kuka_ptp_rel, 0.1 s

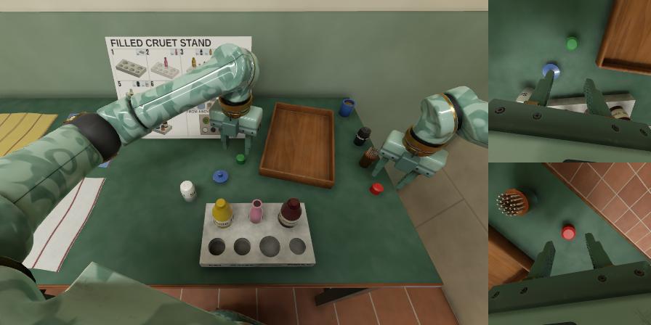R joints 93 35 -100 78 -119 91 -144, 568 -223 872, 0 0 -100, -33 -94 0, 51. L joints 67 30 -56 97 117 -138 108, 503 167 916, -2 0 -100, 1 -100 0, 49. Torso joints 304. Base. Head 19 52. Camera 151 25 1333, 58 20 -79, 33 -94 0

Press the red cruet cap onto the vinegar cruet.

R: PTP_REL {A1 0.01, A2 0.01, A3 0.00, A4 0.05, A5 -0.02, A6 0.01, A7 0.04}
L: PTP_REL {A1 -1.28, A2 -1.66, A3 1.50, A4 -3.56, A5 -3.74, A6 1.32, A7 -4.04}
